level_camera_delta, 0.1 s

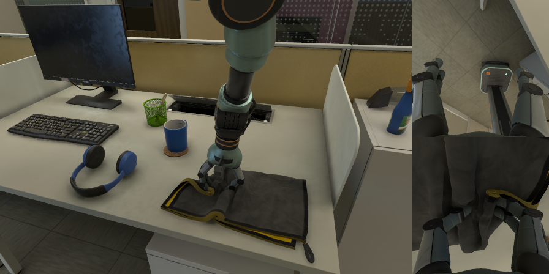R 24 500 554, -11 99 3, -96 -12 24, 40, tips 0 -25 143, 12 33 145, -12 32 146. L -893 370 516, 0 100 0, 89 0 45, 126, tips 0 75 145, 12 -74 147, -12 -74 147. Camera 1272, -2 52 86, 100 3 0

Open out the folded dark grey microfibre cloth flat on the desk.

R500502500499500500490t500504500i500493500m500494500 L500500500500500500500
